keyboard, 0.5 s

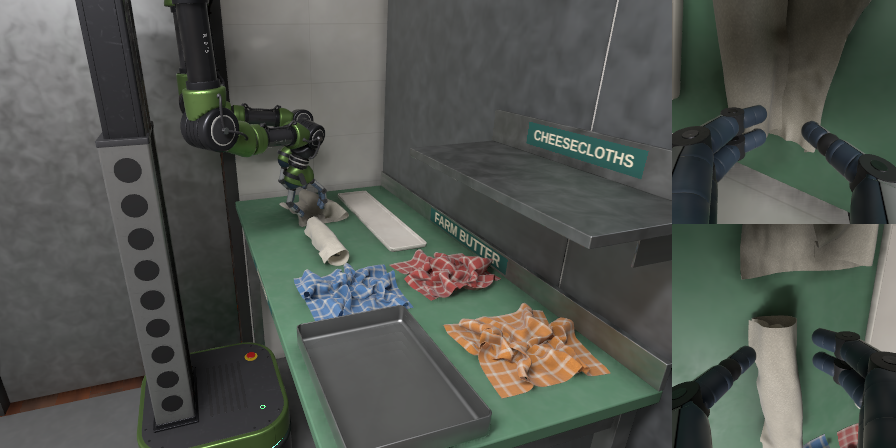R -84 502 1331, 27 95 16, 89 -31 34, 49, tips 0 -33 145, 12 32 146, -12 33 147. L -145 508 1562, 16 98 11, -82 20 -53, 30, tips 0 24 145, 12 -23 147, -12 -23 147. Base. Camera 1393, 0 39 92, 100 1 0

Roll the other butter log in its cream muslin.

R> d1 s2 L> d3 s1 x1
